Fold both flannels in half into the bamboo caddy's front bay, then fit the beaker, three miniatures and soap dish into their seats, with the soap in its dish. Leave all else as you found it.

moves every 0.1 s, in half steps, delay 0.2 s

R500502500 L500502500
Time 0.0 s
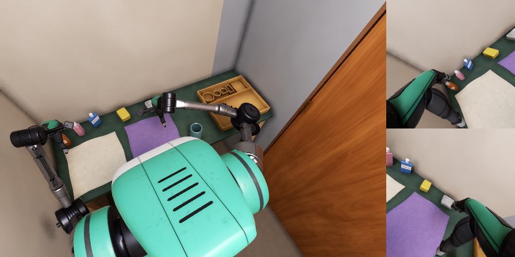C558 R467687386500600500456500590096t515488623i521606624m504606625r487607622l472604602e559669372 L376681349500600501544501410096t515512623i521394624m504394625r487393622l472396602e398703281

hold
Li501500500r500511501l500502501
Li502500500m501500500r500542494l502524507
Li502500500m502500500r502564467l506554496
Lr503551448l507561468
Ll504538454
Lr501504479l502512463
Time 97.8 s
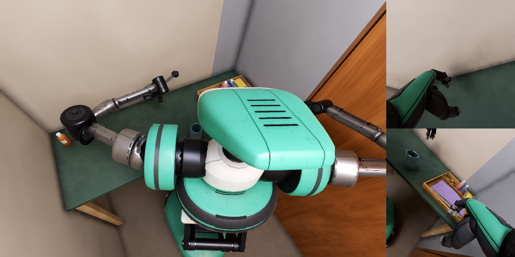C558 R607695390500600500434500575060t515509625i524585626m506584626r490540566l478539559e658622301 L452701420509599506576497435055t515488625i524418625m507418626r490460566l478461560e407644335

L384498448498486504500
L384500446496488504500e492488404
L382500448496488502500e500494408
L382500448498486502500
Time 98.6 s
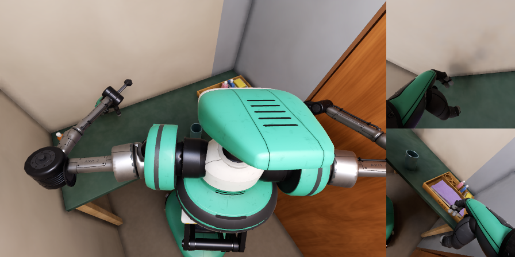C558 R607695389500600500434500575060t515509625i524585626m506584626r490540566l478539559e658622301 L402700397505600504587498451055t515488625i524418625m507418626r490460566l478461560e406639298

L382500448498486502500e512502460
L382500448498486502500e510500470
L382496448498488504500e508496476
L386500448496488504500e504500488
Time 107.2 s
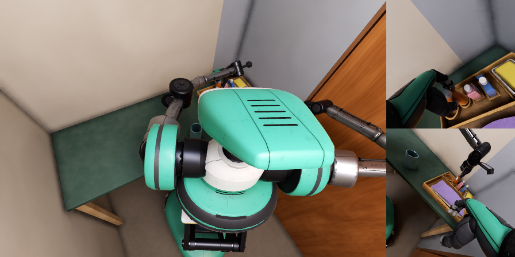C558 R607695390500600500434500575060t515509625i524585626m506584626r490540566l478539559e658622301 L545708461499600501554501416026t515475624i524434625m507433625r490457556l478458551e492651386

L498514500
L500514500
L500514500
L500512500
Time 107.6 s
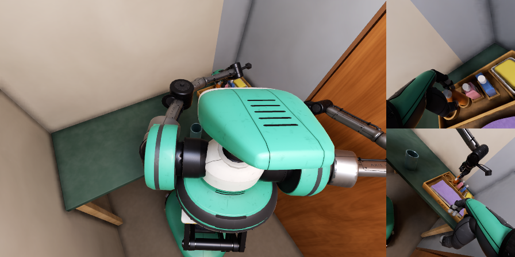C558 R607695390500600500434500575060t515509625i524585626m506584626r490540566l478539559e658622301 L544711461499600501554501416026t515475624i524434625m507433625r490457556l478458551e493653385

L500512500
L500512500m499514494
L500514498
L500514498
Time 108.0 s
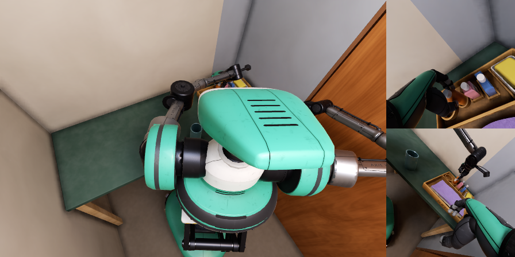C558 R607695390500600500434500575060t515509625i524585626m506584626r490540566l478539559e658622301 L544713461499600501554501416026t515475624i524434625m507433625r490457556l478458551e493654385

hold
L500502500
hold
hold
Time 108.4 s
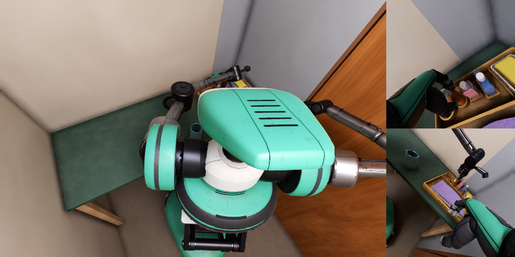C558 R607695389500600500434500575060t515509625i524585626m506584626r490540566l478539559e658622301 L544715461499600501554501416026t515475624i524435625m507434625r490457556l478458551e493654385

hold
hold
hold
Lt500482495i499507498m499511495
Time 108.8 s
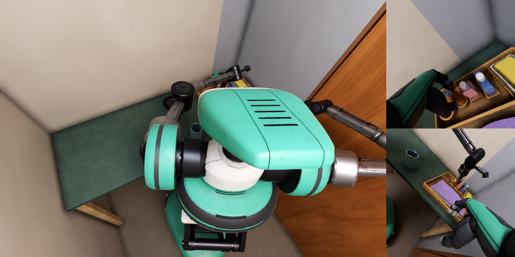C558 R607695390500600500434500575060t515509625i524585626m506584626r490540566l478539559e658622301 L544714461499600501554501416026t515475624i524435625m507434625r490457556l478458551e493654385

L500504500t500492498i500503499m500505498
Lt500501500i500499500m501500500
Lt500501500i500499500m500499500
Lt500501500i500498500m500498500
Lt500502500i500498500m500498500
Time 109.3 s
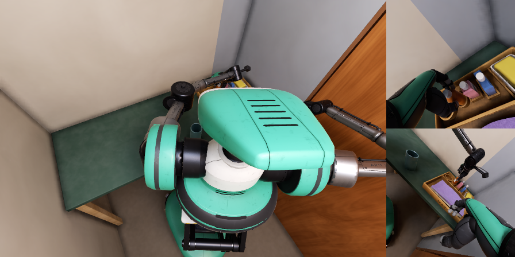C558 R607695389500600500434500575060t515509625i524585626m506584626r490540566l478539559e658622301 L544715461499600501554501416030t515477624i524433625m507432625r490457556l478458551e493654385

Lt500504500i500495500m500495500
Lt500508500i500491500m500491500r500501504l500500503
Lt500505500m500493500l500501504
L500502500r500502507l501502506
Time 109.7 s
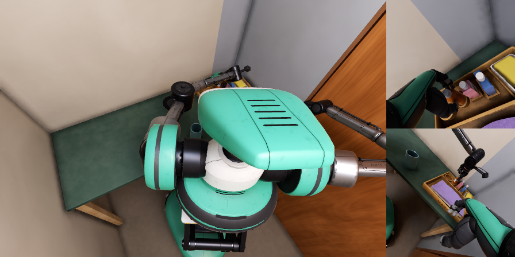C558 R607695390500600500434500575060t515509625i524585626m506584626r490540566l478539559e658622301 L544715461499600501554501416039t515481624i524428625m506427625r490458557l478458551e493654385

L500500500l501502503
L500488498r500501505l500501502
L498470494t500502500i500498500m500498500r500500502l500500502
L488452474500498500500t500507500i500492500m500492500r500500502
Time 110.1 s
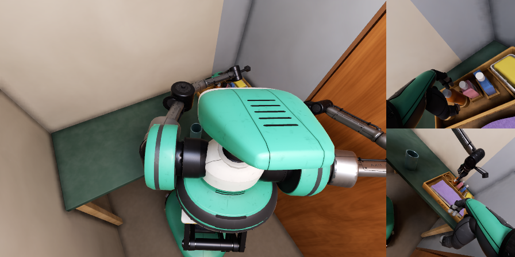C558 R607695390500600500434500575060t515509625i524585626m506584626r490540566l478539559e658622301 L545714461499600501554501416046t515484624i524423625m507423625r490460564l478460557e493654385

L476444450t500513500i499487500m500487500
L462458422500496500500t500517500i499484500m500484500
L454480402498494500500i500488500m500488500l501501501e408488504
L450494392498492500500e412494498
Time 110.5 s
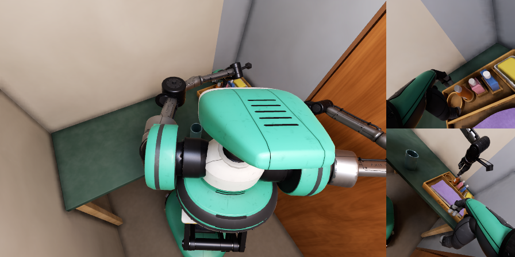C558 R607695390500600500434500575060t515509625i524585626m506584626r490540566l478539559e658622301 L540704451499600502555502417071t515496625i524410625m507410625r490460566l478460558e480650387

L450498390498492500500e420500492
L450500390496492500500e428502488
L450498392496494500500e438474490
L450498390498494500500e448444492
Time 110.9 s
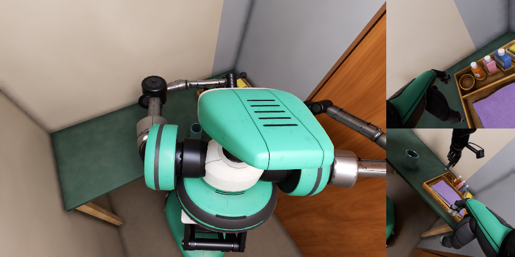C558 R607695390500600500434500575060t515509625i524585626m506584626r490540566l478539559e658622301 L530702429500600502559502420084t515503624i524404625m507404625r490460566l479461559e463650386

L450498390498492500500e454424490
L450498390496492500500e468412488
L450498392496492500500e476416484
L450506398496492502500e480444486
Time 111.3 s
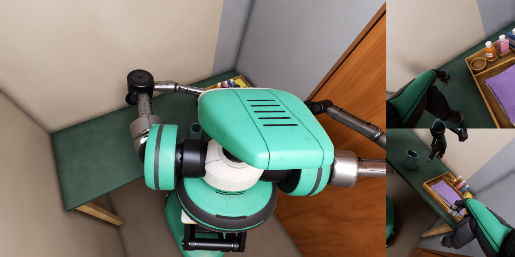C558 R607695390500600500434500575060t515509625i524585626m506584626r490540566l478539559e658622301 L520701406501600502563501422085t515503624i524404625m507404625r490460566l479461559e453636384

L458508410498494502500e486456490
L472526440e498480496
Re500496498 L488528474498498500500e504496500
L496522492
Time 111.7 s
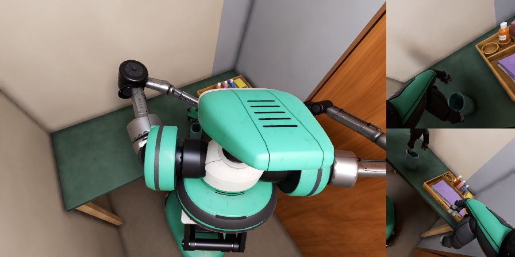C558 R606695389500600499434500575060t515509625i524585626m506584626r490540566l478539559e658622301 L512703388500600502566501425085t515503624i524404625m507404625r490460566l479461559e450628381

hold
hold
hold
L502514498500498502500
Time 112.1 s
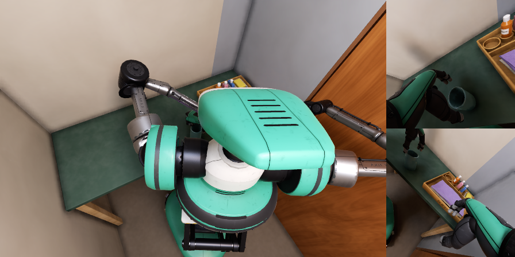C558 R607695390500600500434500575060t515509625i524585626m506584626r490540566l478539559e658622301 L511706387501600501566500425085t515503624i524404625m507404625r490460566l479461559e451628382

L504528498500496502500
L504540498
L502546498500498500500t500497500i500503500m500503500
L500542498t500495500i500505500m500505500
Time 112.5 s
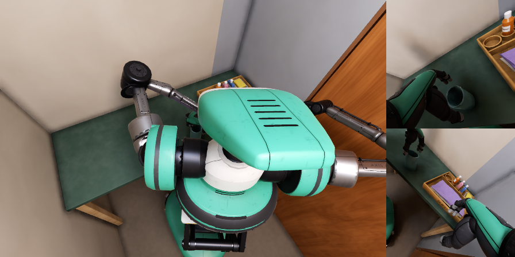C558 R607695389500600500434500575060t515509625i524585626m506584626r490540566l478539559e658622301 L512710386500600501568501426085t515503624i524404625m507404625r490460566l479461559e453631383

L498534498t500495500i500505500
L500520500t500495500i500505500m500505500
Lt500495500i500505500m500505500
L500502500t500495500i500505500m500505500
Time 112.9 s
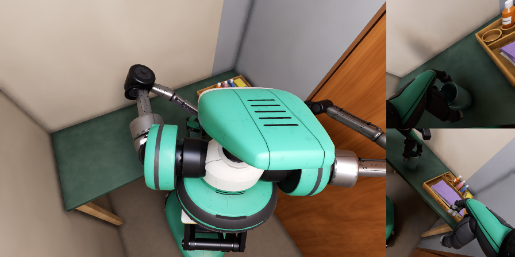C558 R607695389500600500434500575060t515509625i524585626m506584626r490540566l478539559e658622301 L512717386500600501568501427074t515497624i524409625m507409625r490460566l479461559e455636384

Lt500495500i500505500m500505500
Lt500496500i500505500m500505500
Lt500496500i500505500m500505500
Lt500496500i500505500m500501500
